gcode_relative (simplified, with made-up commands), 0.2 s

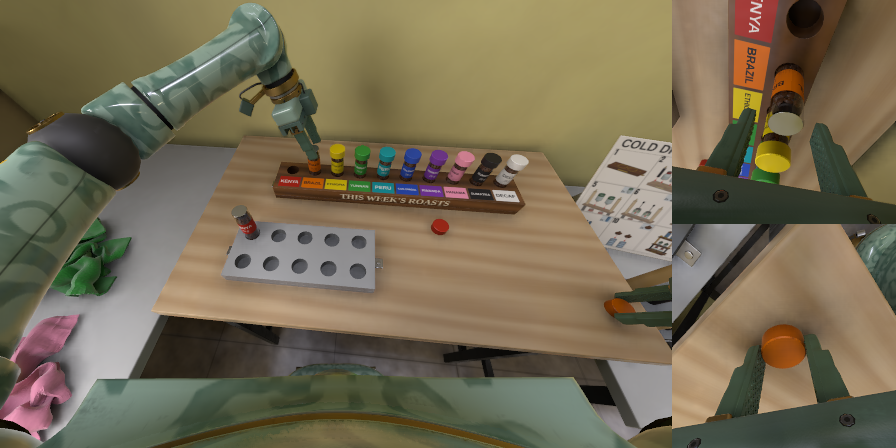R 264 -539 20, 15 21 -97, -82 58 0, 36. L 606 51 118, -2 -34 -94, 100 -9 1, 49. Base. Head 0 56. Camera 162 0 450, 56 0 -83, 0 -100 0

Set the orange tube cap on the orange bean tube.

T1 G91 G1 X10.6 Y13.8 Z13.8 A0.0 B0.0 C0.0 S24.0
T2 G91 G1 X-2.6 Y1.8 Z10.3
